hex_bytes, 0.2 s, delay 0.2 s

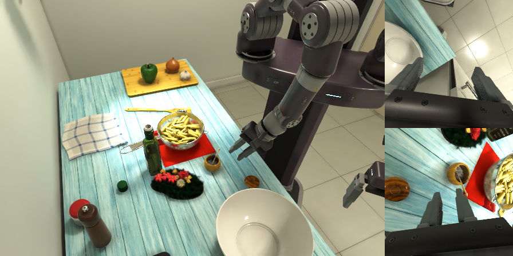R 156 674 583, -54 84 7, -76 -52 39, 28. L 405 528 293, 0 100 0, 92 0 -40, 94. Camera 757, 0 69 72, 100 -1 0

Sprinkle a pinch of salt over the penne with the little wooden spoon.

7CF8478837987BF67EB2B800800800800800800000
